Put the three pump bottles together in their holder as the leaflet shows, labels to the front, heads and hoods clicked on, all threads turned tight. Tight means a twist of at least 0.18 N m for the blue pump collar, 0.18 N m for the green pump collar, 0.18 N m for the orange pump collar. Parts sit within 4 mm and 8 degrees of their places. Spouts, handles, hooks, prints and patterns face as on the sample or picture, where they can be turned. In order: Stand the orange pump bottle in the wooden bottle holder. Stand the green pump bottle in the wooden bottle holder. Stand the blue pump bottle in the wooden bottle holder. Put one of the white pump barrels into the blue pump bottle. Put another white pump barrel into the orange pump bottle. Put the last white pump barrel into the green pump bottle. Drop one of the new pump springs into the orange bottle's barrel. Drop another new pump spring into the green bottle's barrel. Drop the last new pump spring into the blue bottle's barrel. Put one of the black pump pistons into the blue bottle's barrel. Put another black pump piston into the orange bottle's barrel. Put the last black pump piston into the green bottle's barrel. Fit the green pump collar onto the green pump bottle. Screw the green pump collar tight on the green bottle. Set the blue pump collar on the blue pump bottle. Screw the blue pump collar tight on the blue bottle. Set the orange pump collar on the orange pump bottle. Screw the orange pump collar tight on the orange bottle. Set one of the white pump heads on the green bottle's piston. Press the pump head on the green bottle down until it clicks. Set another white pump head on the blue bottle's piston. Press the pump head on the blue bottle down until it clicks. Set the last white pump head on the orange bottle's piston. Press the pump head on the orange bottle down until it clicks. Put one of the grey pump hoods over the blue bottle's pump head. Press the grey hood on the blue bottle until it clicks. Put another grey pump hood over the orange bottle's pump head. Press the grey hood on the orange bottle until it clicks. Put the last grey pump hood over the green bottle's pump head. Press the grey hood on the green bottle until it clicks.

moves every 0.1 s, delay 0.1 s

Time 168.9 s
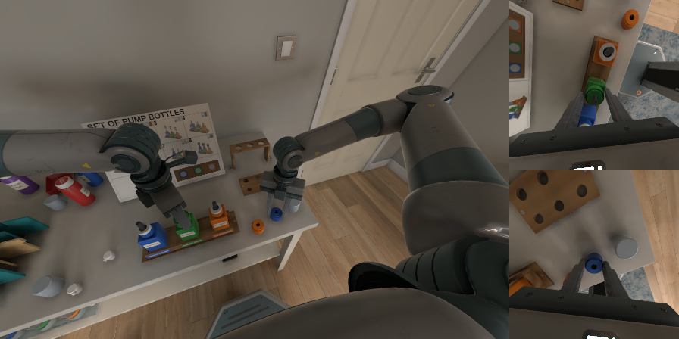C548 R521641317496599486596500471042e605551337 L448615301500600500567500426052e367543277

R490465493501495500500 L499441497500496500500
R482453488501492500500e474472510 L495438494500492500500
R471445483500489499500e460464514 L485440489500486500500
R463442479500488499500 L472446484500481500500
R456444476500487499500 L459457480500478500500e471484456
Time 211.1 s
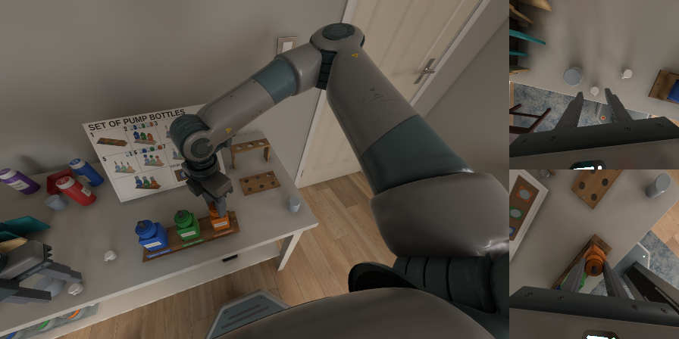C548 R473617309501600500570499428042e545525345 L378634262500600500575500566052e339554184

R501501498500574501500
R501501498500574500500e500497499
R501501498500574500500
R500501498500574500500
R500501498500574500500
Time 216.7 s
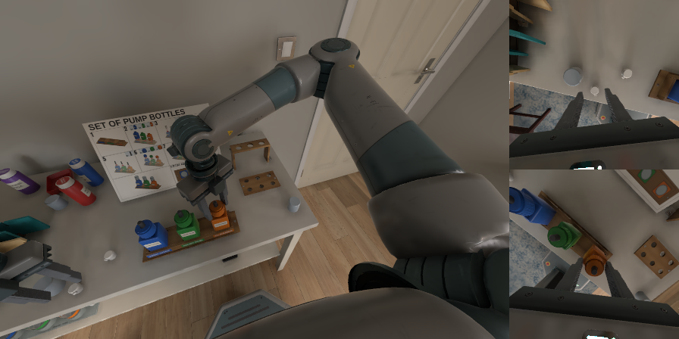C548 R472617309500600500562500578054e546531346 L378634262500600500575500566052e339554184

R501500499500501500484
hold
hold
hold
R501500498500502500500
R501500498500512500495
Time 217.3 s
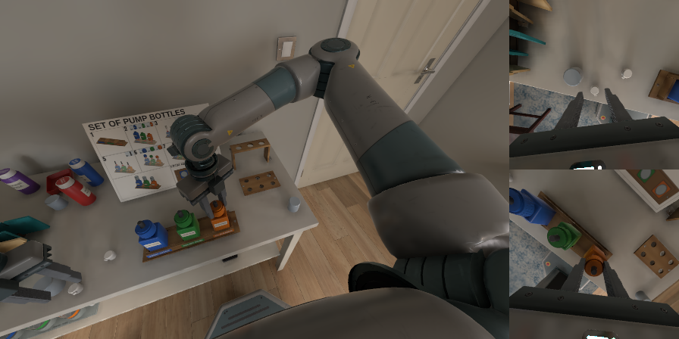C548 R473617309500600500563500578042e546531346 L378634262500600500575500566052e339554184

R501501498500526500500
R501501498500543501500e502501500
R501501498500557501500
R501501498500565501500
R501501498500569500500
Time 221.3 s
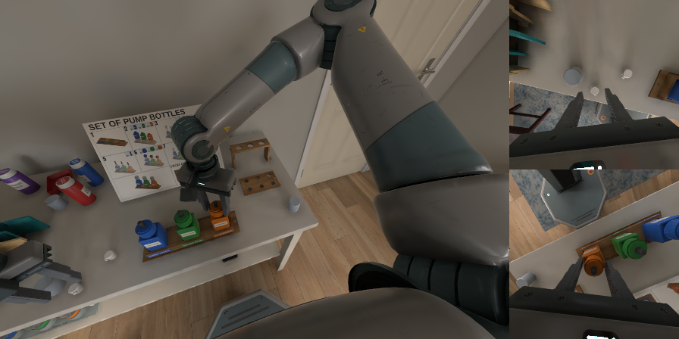C548 R473617309500600500401500516054e542513340 L378634262500600500575500566052e339554184

R501500498500430500500
R501500498500429500500e504521508
R501501498500429500500
R501501499500429500500
R501501499500429500500e506520508
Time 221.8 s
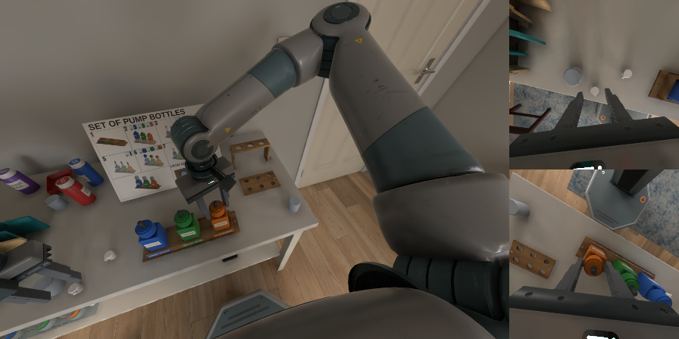C548 R473617309500600500429500430054e543518342 L378634262500600500575500566052e339554184

R501501499500429500500
R501500498500429500500
R501500498500429500500e504518506
R501501498500429500500
R501501499500429500500
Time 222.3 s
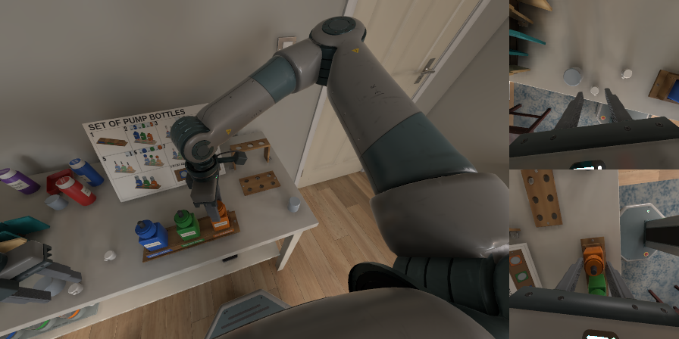C548 R473617309500600500526500403054e544523344 L378634262500600500575500566052e339554184

R501501499500429500500e504517505
R501501499500429500500
R501500499500429500500
R501500498500429500500e503516504
R501500498500429500500
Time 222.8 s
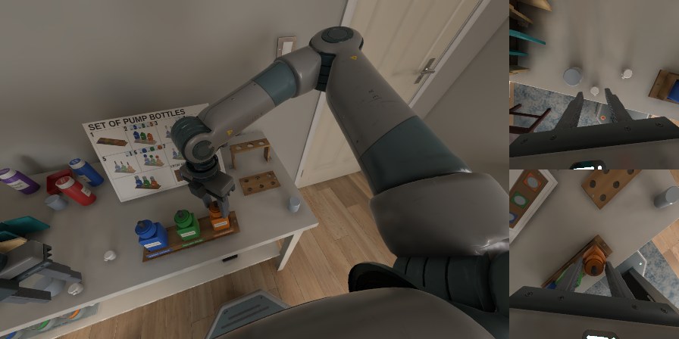C548 R473617309500600500590500456054e545526345 L378634262500600500575500566052e339554184

R501501498500429500500
R501501498500429500500e503516504
R501501498500429500500
R500500499500429500500
R501500499500431500500e503514503
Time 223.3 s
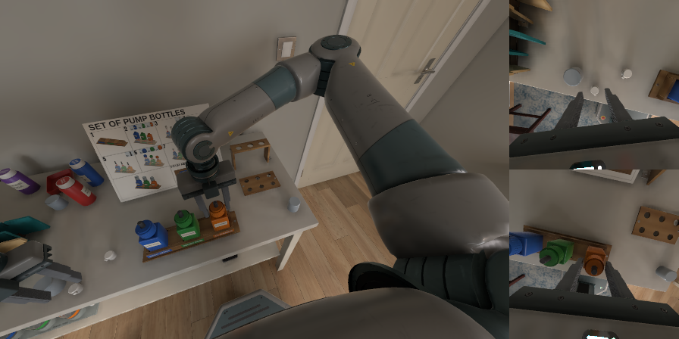C548 R473618309500600500588500548054e546530346 L378634262500600500575500566052e339554184

R501501499500438500500
R501501498500448500500
R501501498500465500500
hold
hold
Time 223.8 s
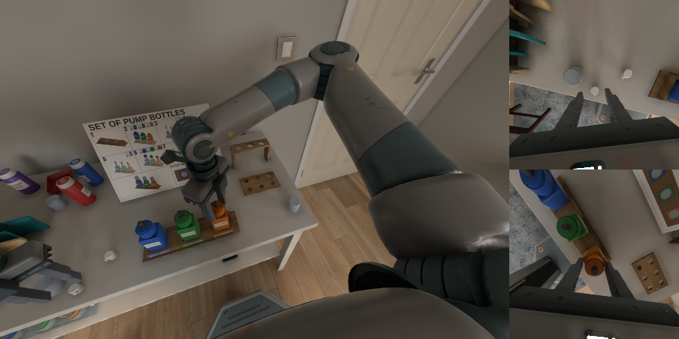C548 R473618309500600500535500594054e546532347 L378634262500600500575500566052e339554184

hold
hold
hold
R501500499500500500482 L501500499500500500497
hold
hold
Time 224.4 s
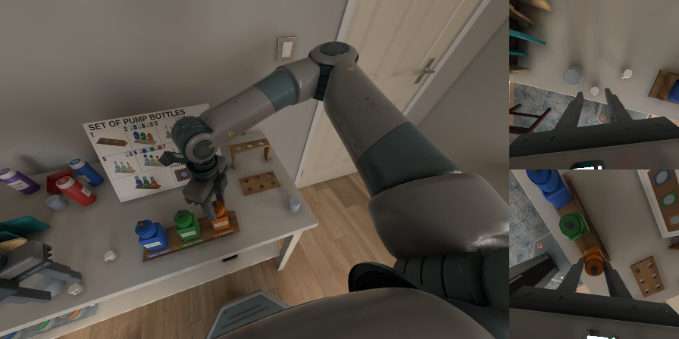C548 R473618309500600500531500595042e546532347 L378634262500600500575500566049e339554184

hold
R500500498501502500500 L501501499
R500500498501512500500 L501507499
R501500498500525500500e500503500 L502513500500500501500
R501500498500542501500 L502518500
R501501499500555501500 L502519501
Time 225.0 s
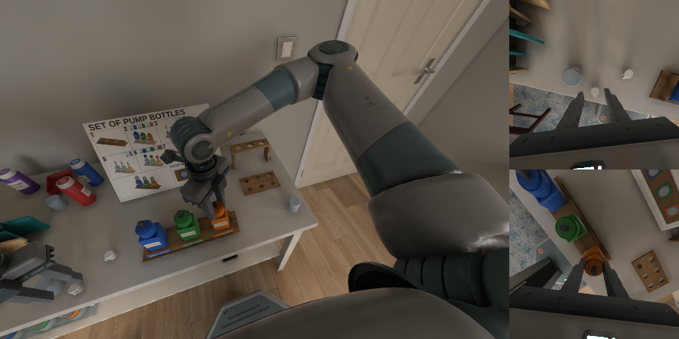C548 R473618309501600500545500590042e545532346 L378636262500600500575500566049e339554184

R500501499500564501500e502501500 L501518500
R500501499500567500500 L501516500e496502520
R500500498500569500500 L501511499e497501519
R501500498501569500500 Le497499518
R501500498501569501500 L501503499
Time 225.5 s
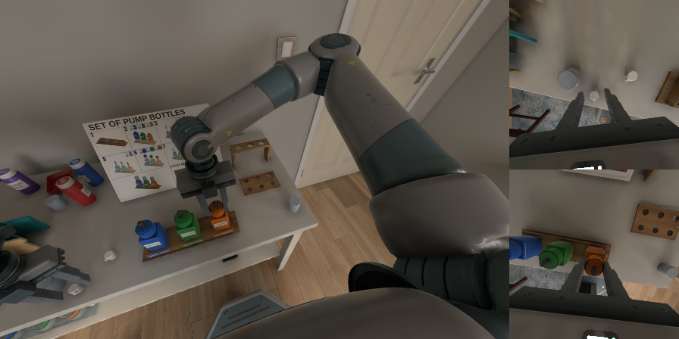C548 R473618309501600500597499526042e545529346 L378642262500600500575500566049e339555186

R501500498500569501500
R501501498500570501500
R501501499500570501500e501501500
R501501498500570500500
R501500498500570500500
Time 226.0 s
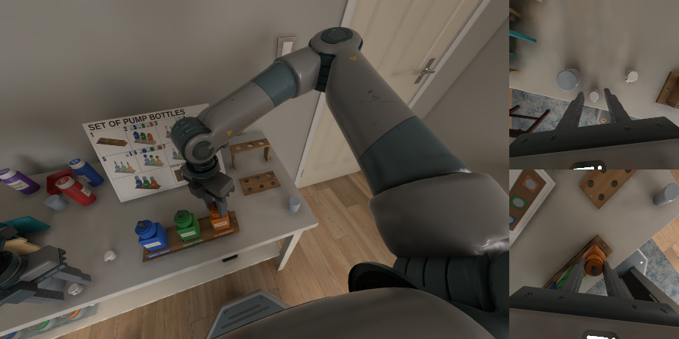C548 R473618309500600500572500431042e545526345 L378642262500600500575500566049e339555186

R501500498500569500500e501498500
R501500498500569500500
R501501498500569500500
R501501498500570500500e501498500
R501500498500570500500
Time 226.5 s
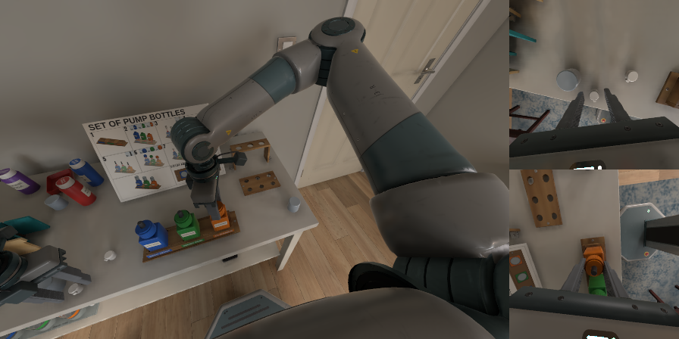C548 R473618309500600500497500400042e544523344 L378642262500600500575500566049e339555186

R501500498500570501500
R501500498500569501500e500498499
R501500498500569501500
R500500498499570501500
R501501498499570500500e499497499
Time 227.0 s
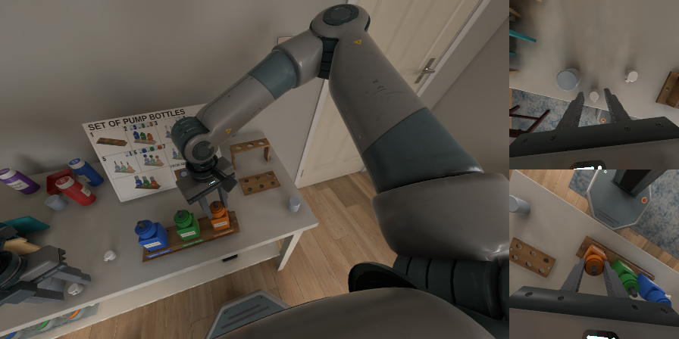C548 R473618309500600501419500442043e543518342 L378642262500600500575500566049e339555186

R500501498499563500500
R500500499500554500500
R500500498500543500500
R500500498500535500500
R500500498500526501500
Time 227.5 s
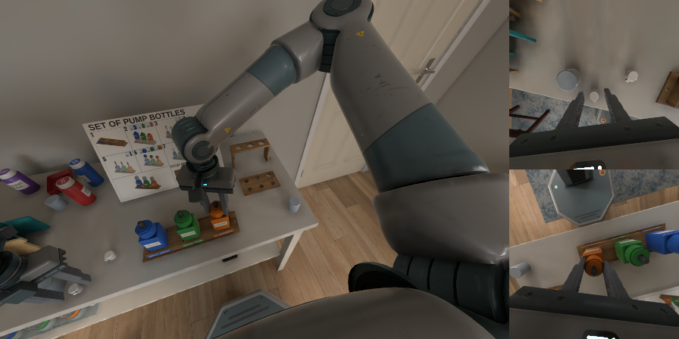C548 R473618309500600499401501512043e542515341 L378643262500600500575500566049e339555186

R500500499501520500500
R500500499501513500504
hold
hold
hold
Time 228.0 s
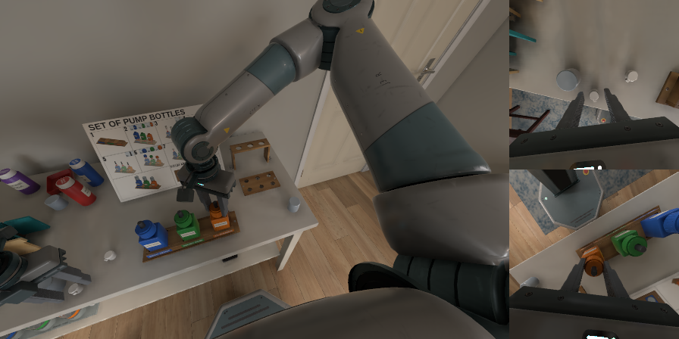C548 R473618309501600500405500532043e542513340 L378643262500600500575500566049e339555186

hold
hold
hold
R501501499500501501510 L501500499500500500468
hold
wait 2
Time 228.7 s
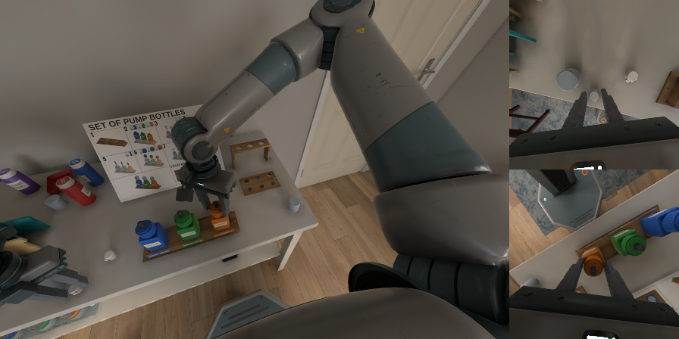C548 R472618309500600500406500533053e542513341 L378643262500600500575500566023e339555187

hold
R501500498
R501494498 L501496499
R501483498 L502487500
R501469499 L507475504501502500500
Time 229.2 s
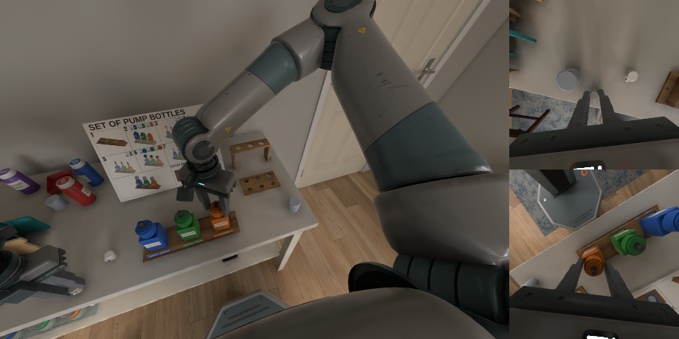C548 R473617309500600500406500534053e542513340 L378642262500600500575500566022e339555186

R501455499 L514463510501504500500
R501442499e516476490 L524455518500506500500
R501433498e517472488 L533451524500508500500
R500431501e517474488 L540450528499508500500
R500434505e517480490 L545450529499509500500
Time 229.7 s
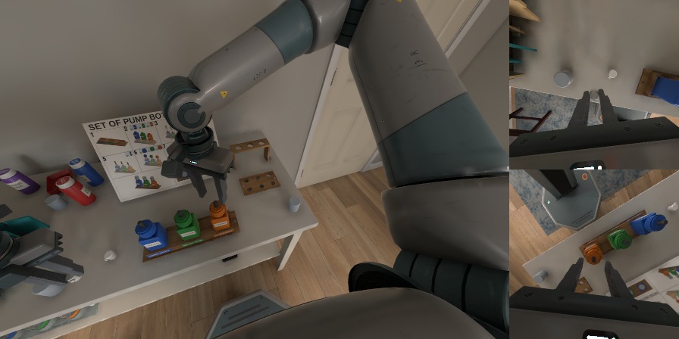C548 R473598309500600500406500534053e548503337 L385627268500600501579500562022e338552193

R500445517e516491496 L549451529500509500500
R501459534500499500500e515504503 L551451527500509500500
R502474551500498500500e515515510 L553452525500508500500
R504488564e513524515 L554452522500508500500
R506498571500498500500e509529517 L556453520500508500500
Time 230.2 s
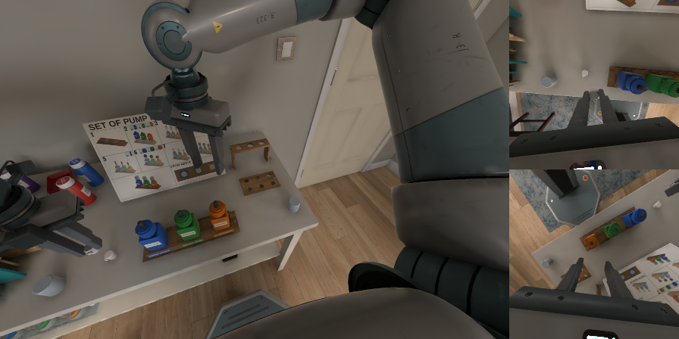C548 R472579320500600500405500532053e555496333 L404608279499600501585500552022e339543219

R506504574 L557454518500508499500e528464570
R506508574501498500500 L559456516500508499500e532465568
R506511574 L561458516500508499500e536465566
R504512574501498500500 L564463517500508499500e541469567
R504514575501498500500 L566470520500507499500e547474568
